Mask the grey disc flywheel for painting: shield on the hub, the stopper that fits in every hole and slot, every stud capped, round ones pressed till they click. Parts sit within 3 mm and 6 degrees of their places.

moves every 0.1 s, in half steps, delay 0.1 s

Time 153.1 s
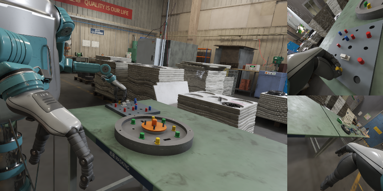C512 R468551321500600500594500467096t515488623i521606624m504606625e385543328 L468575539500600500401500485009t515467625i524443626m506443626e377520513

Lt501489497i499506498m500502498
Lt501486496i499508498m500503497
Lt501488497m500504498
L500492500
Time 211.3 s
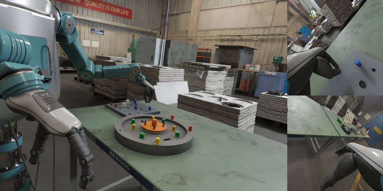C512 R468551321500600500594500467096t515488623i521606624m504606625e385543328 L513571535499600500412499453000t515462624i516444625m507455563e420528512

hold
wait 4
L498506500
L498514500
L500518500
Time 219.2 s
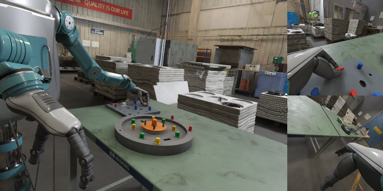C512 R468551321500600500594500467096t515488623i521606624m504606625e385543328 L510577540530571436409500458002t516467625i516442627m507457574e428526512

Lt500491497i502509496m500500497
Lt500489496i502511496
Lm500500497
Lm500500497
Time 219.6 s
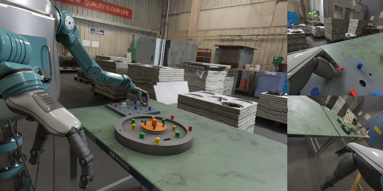C512 R468551321500600500594500467096t515488623i521606624m504606625e385543328 L510578540530571436409500458001t516466624i516444625m507457572e428526512

L500502500m500500497
Lm500500497
hold
L500500500m500500497
L500494500
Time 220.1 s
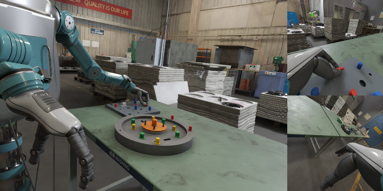C512 R468551321500600500594500467096t515488623i521606624m504606625e385543328 L510578540530571436409500458001t516466624i516444625m507456568e428526512

L500480500t500492498i501509497m500500497
L500466500t501495499i501506499
L503460495507500503500t501496499i501504499m500499499
L506462489515502508500m500499501
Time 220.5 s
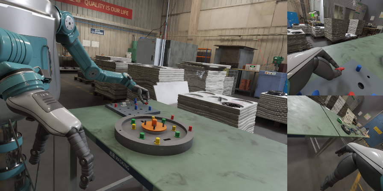C512 R468551321500600500594500467096t515488623i521606624m504606625e385543328 L510573540529571436409500458001t515466624i516443626m507456565e426526512

L509468480522504511500t501494498i501505498
L513476476526506510500i501506498
L514484472528506510500t501493498i501508497
L515488467528504512500t501492498m500500498
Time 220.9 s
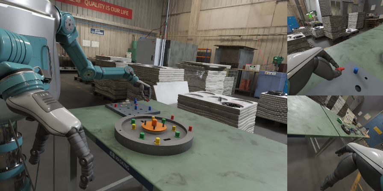C512 R468551321500600500594500467096t515488623i521606624m504606625e385543328 L512567536522583448408500461002t516466624i517443626m507455566e420527513

L517490465528504512500t501493498
L517492467530506512500t501491498
L517494467530506510500t502490497i501509497
L517496467528506510500t502489497i501510497m500500499
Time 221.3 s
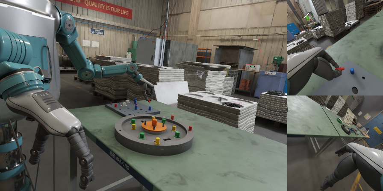C512 R468551321500600500594500467096t515488623i521606624m504606625e385543328 L515566530513593466407500464002t516466624i517444625m507455564e419527513

L517496467528504512500t502491497i501508497
L517498467530504512500t501490497i501509497
L515500465530506510500t501491497i501508497
L517500465530506510500t501492498i501507498
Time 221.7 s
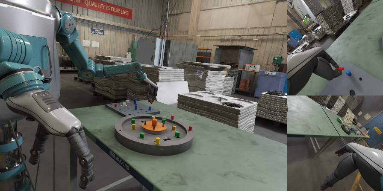C512 R468551321500600500594500467096t515488623i521606624m504606625e385543328 L519566524505599486406500467001t516466624i516444625m507455563e422526513

L517500465530506510500t501494498i501506498
L517500467530504510500t501496499i501504499m500500501
L515500465530504510500m500500502
L515500465530506510500m499501503
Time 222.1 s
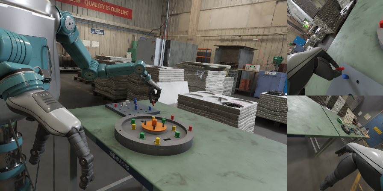C512 R468551321500600500594500467096t515488623i521606624m504606625e385543328 L522566518497600508405500470002t516466624i516443626m507455563e427526512

L517500465529506508500
L517500465529506508500
L515502465529504508500
L515504465529504508500
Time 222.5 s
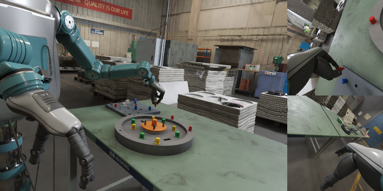C512 R468551321500600500594500467096t515488623i521606624m504606625e385543328 L525566511492595529403500474002t516466624i516443626m506456566e434526509

L515504465529506508500
L515504465531506507500
L515506467531506507500
L515508467531506507500
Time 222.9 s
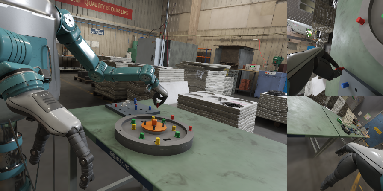C512 R468551321500600500594500467096t515488623i521606624m504606625e385543328 L528566505489586550403500478002t516466624i516443626m506456566e441527502

L515512467529504508500
L513516468529504506500
L512522470529506504500
L510530474525506504500
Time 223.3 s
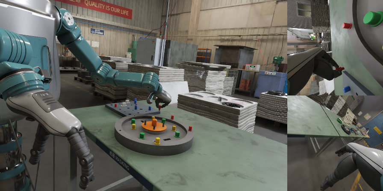C512 R468551321500600500594500467096t515488623i521606624m504606625e385543328 L531568499487572568402500481002t516466624i516443626m506456566e447528494

L508536485515502504500
L503536493506500501500
L500524498
hold
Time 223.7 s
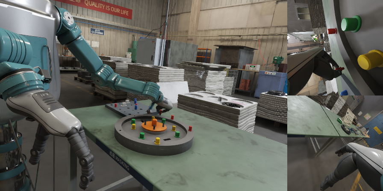C512 R468551321500600500594500467096t515488623i521606624m504606625e385543328 L532575497486565575402500482002t516466624i516443626m506456566e450530487

L500502500
hold
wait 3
L500502500492500499500
L502506502484500498500
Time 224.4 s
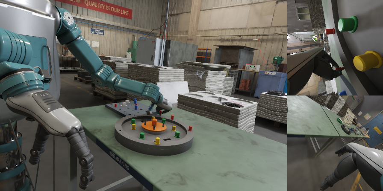C512 R468551321500600500594500467096t515488623i521606624m504606625e385543328 L532575497487565575402500482002t516466624i516443626m506456566e450530487

L502506502479500497500
L502506500481500497500
L500506500488500498500
L500508500
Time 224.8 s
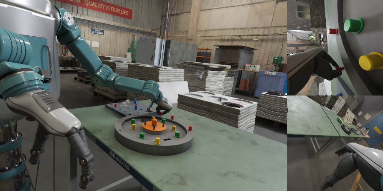C512 R468551321500600500594500467096t515488623i521606624m504606625e385543328 L532577496488574566402499482002t516466624i516443626m506456566e448530489

L500508500
L500506500
L500504500
hold
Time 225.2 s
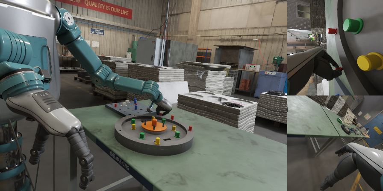C512 R468551321500600500594500467096t515488623i521606624m504606625e385543328 L533578496488576564402500482002t516466624i516443626m506456566e448530489

Lt502495499m500500501
Lt502494498i500506498
Lt503493498i501507498m500499499
Lt503492498i501508497m500499498
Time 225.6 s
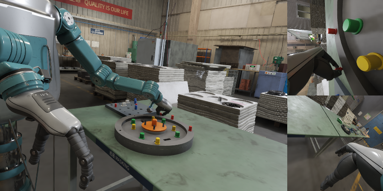C512 R468551321500600500594500467096t515488623i521606624m504606625e385543328 L533578496488576564402500482001t516466624i516443626m506456567e448530489

Lt502491498i501509497m500500497
Lt501495499i500504499m500500499
Lt499500500i500499500m500501502
L500500500t500501500i500499500m500500502
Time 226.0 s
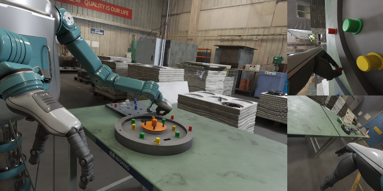C512 R468551321500600500594500467096t515488623i521606624m504606625e385543328 L533578496488576564402500482001t516466624i516443626m506456564e448530489

Lt500502500i500498500
Lt501502500i500498500
Lt501503500i500497500
Lt500508500i499490500m500500502
